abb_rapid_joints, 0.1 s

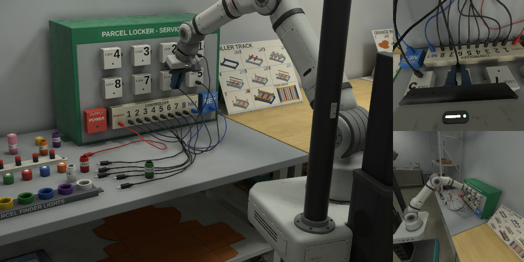R joints -20 36 82 -5 35 9, 732 240 189, 45 12 -88, -26 97 0, 11. Torso joints 448. Base. Camera -940 721 618, 90 -30 -33, -31 -95 2
MoveAbsJ [-20.5,35.5,81.8,-4.7,35.0,8.5], vmax, fine, tool0;
g_MoveTo 10.9;
Set_torso [448.4];
Set_base [0.0,0.0,0.0];

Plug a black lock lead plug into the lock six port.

MoveAbsJ [-20.4,36.2,80.7,-4.6,35.3,8.4], vmax, fine, tool0;
g_MoveTo 0.0;
